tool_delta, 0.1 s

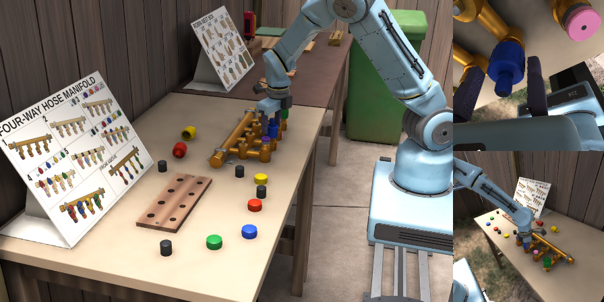R 149 585 1398, 0 100 2, 65 -1 76, 54. Camera 662, 0 44 90, 100 0 0

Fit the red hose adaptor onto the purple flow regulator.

R508494470497501483500
